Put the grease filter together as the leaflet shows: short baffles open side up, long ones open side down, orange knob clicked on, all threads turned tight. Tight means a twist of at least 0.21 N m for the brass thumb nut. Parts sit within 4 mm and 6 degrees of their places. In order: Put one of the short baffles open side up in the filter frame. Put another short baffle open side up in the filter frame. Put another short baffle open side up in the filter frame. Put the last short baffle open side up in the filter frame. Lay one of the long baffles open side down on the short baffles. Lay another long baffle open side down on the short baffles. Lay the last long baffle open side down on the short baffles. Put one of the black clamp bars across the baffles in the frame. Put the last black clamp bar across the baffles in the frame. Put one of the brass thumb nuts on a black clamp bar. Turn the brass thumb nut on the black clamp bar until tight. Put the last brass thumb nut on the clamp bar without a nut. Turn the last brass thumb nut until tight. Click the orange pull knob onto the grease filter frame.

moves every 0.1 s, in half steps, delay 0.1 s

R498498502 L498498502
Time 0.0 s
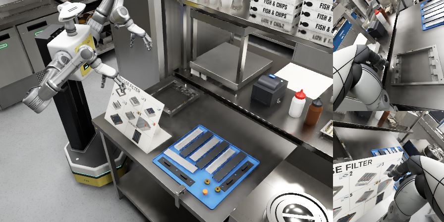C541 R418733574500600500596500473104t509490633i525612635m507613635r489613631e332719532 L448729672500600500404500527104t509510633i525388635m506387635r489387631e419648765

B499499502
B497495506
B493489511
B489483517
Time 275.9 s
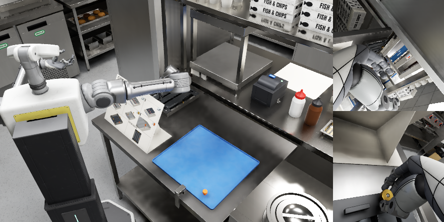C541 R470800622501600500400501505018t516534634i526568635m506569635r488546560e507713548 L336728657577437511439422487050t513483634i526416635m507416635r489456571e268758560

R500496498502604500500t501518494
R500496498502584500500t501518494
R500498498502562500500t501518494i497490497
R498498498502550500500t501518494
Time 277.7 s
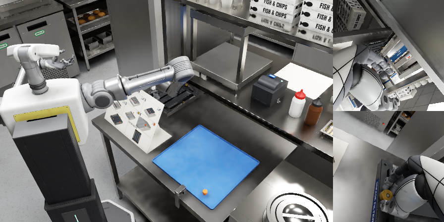C541 R470800622500600500460500592019t516534634i526568635m507569635r489547560e509691542 L336728657577437512439422487050t513483634i526416635m507416635r489456571e268758560

Rt500513496
Rt500509497i499495498m500495498
R501496496500498500500t500503500i500498500m500499500
R499492496500494500500t500499500i500501500m500501500
R499476496500482500500
R499466496500464500500i500501500m500501500
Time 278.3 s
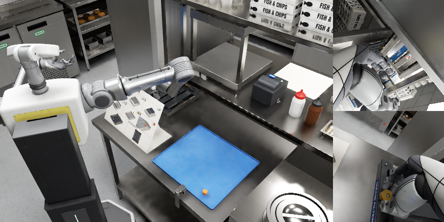C541 R470799622500600500459500591021t516532635i526569636m507570636r489547560e509691542 L336728657577437512439422487050t513483634i526416635m507416635r489456571e268758560

R501476496500436500500t500500499i500502500e510550480
R501490496502412500500t499496500i500504500m500504500r500498504e507582492 Le505496503
R504498497500400500500t499493500i500506500m500506500r501497507e498588519 Le505500503
R500500498500398500500r501497507
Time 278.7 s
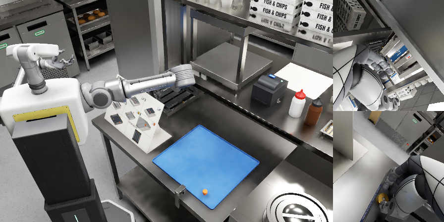C541 R470795621500600501423500564025t515531634i526571635m507572636r489546561e511699537 L336727657577437512439422486050t513483634i526416635m507416635r489456571e269758560

R498498498500398500500m500502500r500499506
R496496499498398498500i499501500r500500504
R496496499498398498500
R498496498498408498500
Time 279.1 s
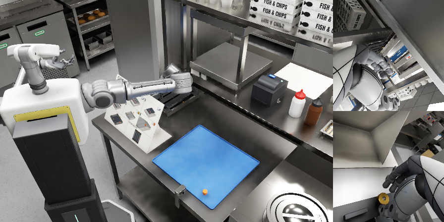C541 R470795621499600501400500493035t514525634i526576635m507576636r489544570e507714548 L336728657577437512439422487050t513483634i526416635m507416635r489456571e269759560

R498496498498444498500r500500501
hold
hold
R499498496500500498500
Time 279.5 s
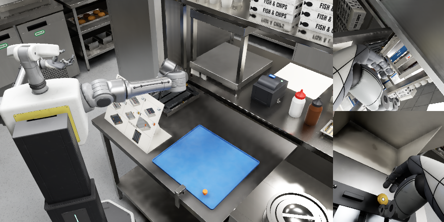C541 R470795622499600500413499451035t514525634i525576635m507576636r489544571e502718558 L336728657577437512439422487050t513483634i526416635m507416635r489456571e269759560

R498502498t500501500i500498500m500497500
R496514501500500498500t501505500i500494500m500494499
R496524503499500496500t501508500i500491500m500491499
R498520502t502510500i500490500m500490500
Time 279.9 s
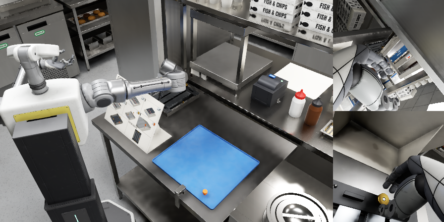C541 R470796622500600500413500451031t515527634i525574635m507573635r489544571e502719559 L336728657577437512439422487050t513483634i526416635m507416635r489456571e269759560

R500512498t502510500i500495500m500496500
Rt500505499i499496499m500499499
Rt501517494i498490496m500493496r500500497
Rt503529488i497484494m499487494
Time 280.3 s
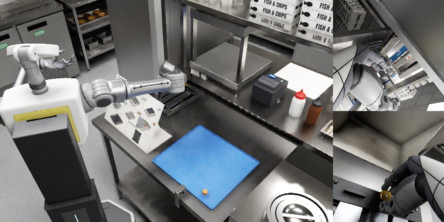C541 R470799622501600500413501451020t515532635i526569636m507568635r489544571e501721560 L336728657577437512439422487050t513483634i526416635m507416635r489456571e269759560

Rt503531487i498483494m499487494r500500497
Rt503532487i497481494m500485494r500500497
Rt503531487i497481493r500500497
Rt503531487r500500497
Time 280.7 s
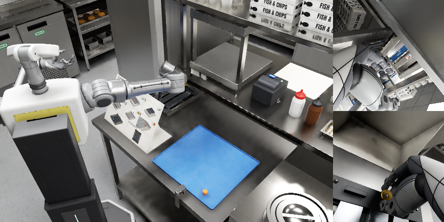C541 R470800622501600500413501451017t516534634i526568635m506566634r489544568e501721560 L336728657577437512439422487050t513483634i526416635m507416635r489456571e269759560

Rt503532486r500501497
R499500496500508500500t503532487r500501497
R499500496500532500500t503532487r500501497
R499500496502556500500t503532487r500501497
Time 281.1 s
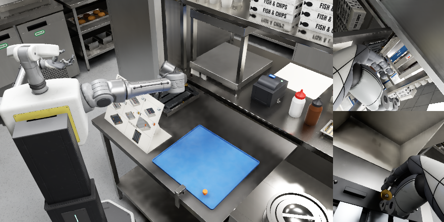C541 R470800622501600500412501453017t516533634i527567635m507566635r489545563e501721560 L336728657577437512439422487050t513483634i526416635m507416635r489456571e269759560

R499500496502568500500t503532487
R499500496502564500500t503532487r500501499
R499498496500538500500t503532487i496483494
R499500496500514500500t504532487
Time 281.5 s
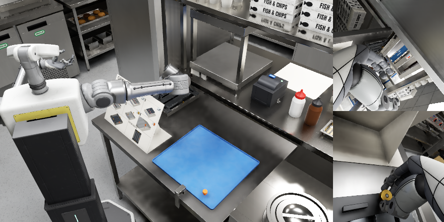C541 R470800622501600500400501495017t516533634i527567635m507566635r489546561e506717550 L336728657577437511439422487050t513483634i526416635m507416635r489456571e269759560

Rt504532487
Rt504532486
Rt504532486
Rt504532486i496482493
R499500496500506500500t504532486
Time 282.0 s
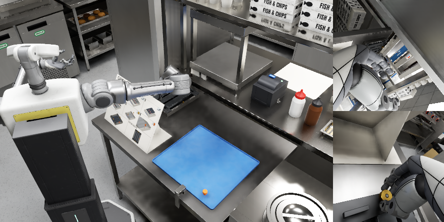C541 R470800622501600499400501501018t516533634i527567636m507566635r489546561e507716549 L336728657577437512439422487050t513483634i526416635m507416635r489456571e269759560

R499500496502522500500t504532487
R499500496502538500500t504532487
R499500496500546500500t504532487
R499498496500544500500t504533487
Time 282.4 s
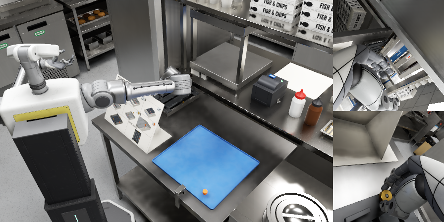C541 R470800622501600500401501515018t516533634i526567635m507566635r489546561e508714546 L336728657577437512439422487050t513483634i526416635m507416635r489456571e269759560

R499498496502528500500t504533487
Rt504533487
Rt504533486
Rt504533486
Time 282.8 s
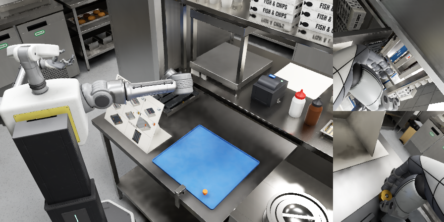C541 R470800622501600500406501535018t516533634i526567635m508566635r489546561e509711542 L336728657577437512439422487050t513483634i526416635m507416635r489456571e269759560

Rt504533486m498486494
Rt504533487
R499500496500506500500t504533486
R499500496500522500500t504533486m500487494
R499498496500540500500t504533486
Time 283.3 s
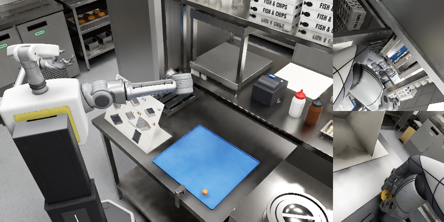C541 R470800622501600500407501536017t516533634i526567635m506565635r489546561e509711542 L336728657577437512439422487050t513483634i526416635m507416635r489456571e269759560

R499498494500548500500t504533486
R498498492502544500500t504533486
R497498495502526500500t504533486
R497498495500510500500t504533486
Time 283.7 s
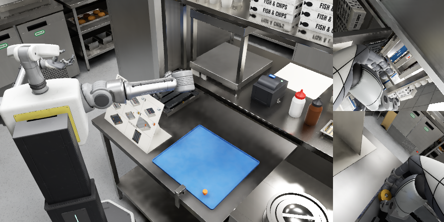C541 R470800623501600500421501562018t516533634i526567635m507566635r489546561e511705539 L336728657577437512439422487050t513483634i526416635m507416635r489456571e269759560

Rt504533486
Rt504533486
Rt504533486
Rt504533486
R499498496502506500500t504533486
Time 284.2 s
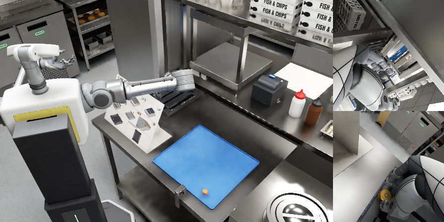C541 R470800622501600500423501564018t516533634i526567635m508566635r489546561e511704538 L336728657577437512439422487050t513483634i526416635m507416635r489456571e269759560

R499498496502516500500t504533486
R499498496500524500500t504533486
R499498496500528500500t504532486
R497498495500528500500t504532487i496481493m499490496
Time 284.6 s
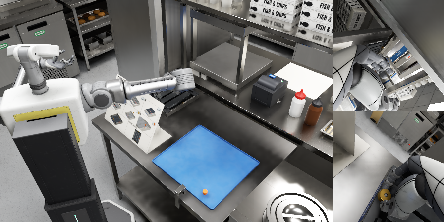C541 R470800622501600500429501571017t516533634i526568636m507564634r489546561e511702538 L336728657577437512439422487050t513483634i526416635m507416635r489456571e269759560

R497498495500518500500t504532486i496479492
Rt504532487m499493497
Rt504531487
Rt504531487
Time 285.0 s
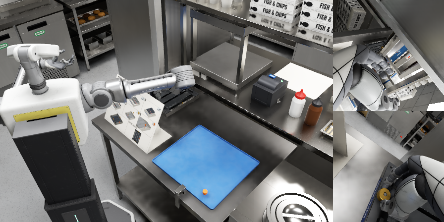C541 R470800622501600500438501579015t516534633i528569636m506561633r489546561e511699538 L336728657577437512439422487050t513483634i526416635m507416635r489456571e269759560

Rt504531487
Rt504531487i494478491
Rt504531487
Rt504531487i495477491
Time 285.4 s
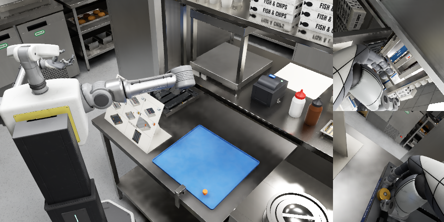C541 R470800622501600500438501579015t516534633i527569636m506561633r489546561e511699538 L336728657577437512439422487050t513483634i526416635m507416635r489456571e269759560

Rt503522492i497483494m500496498
Rt501507499i499495499m500499500
R499496496t500499500i499500500m500501500
Ri499501500
R499490496t500499500m500501500
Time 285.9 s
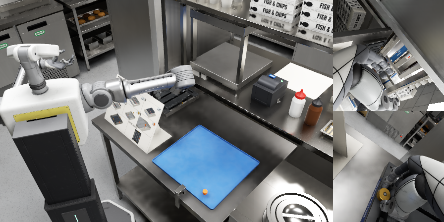C541 R470800622501600500439501579018t516533634i528571636m506562634r489546561e511699538 L336728657577437512439422487050t513483634i526416635m507416635r489456571e269759560

R501462494500504500500i499500500m500501500
R509436492t500497500i499502500m500504500
R536434496t499494499i499506499m500510500r500499503e499454484
R565450497t499494500i499505499m501511501r500498506e504480471
